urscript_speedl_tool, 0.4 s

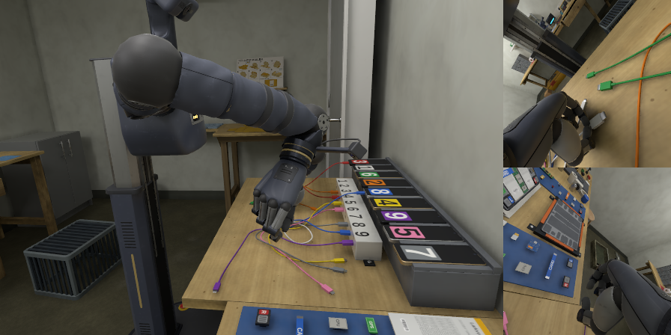R 37 285 527, -17 98 9, -47 0 -88, 6, tips 17 32 106, 18 62 108, 6 44 74, -10 40 66, -21 39 59. L 74 433 965, -4 98 -19, 99 1 -16, 0, tips 17 -38 107, 19 -52 108, 6 -45 66, -10 -42 59, -22 -40 53. Base. Camera 432, -1 28 96, 100 5 0

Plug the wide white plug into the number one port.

speedl(in_tool([0.000, 0.000, 0.000, 0.00, 0.00, 0.00]), a=5) # right
rq_move(237) # right
set_thumb([0.000, 0.000, 0.000]) # right
set_index([0.000, 0.000, 0.000]) # right
set_middle([0.000, 0.000, 0.000]) # right
set_ring([0.000, 0.000, 0.000]) # right
set_little([0.000, 0.000, 0.000]) # right
speedl(in_tool([-0.004, 0.003, -0.052, -0.02, 0.00, 0.06]), a=5) # left
rq_move(254) # left
set_thumb([0.001, -0.005, -0.005]) # left
set_index([0.001, 0.005, -0.005]) # left
set_middle([0.000, 0.000, -0.005]) # left
set_ring([0.000, -0.001, -0.003]) # left
set_little([0.002, -0.003, -0.002]) # left
set_base([0.000, 0.000, 0.000])
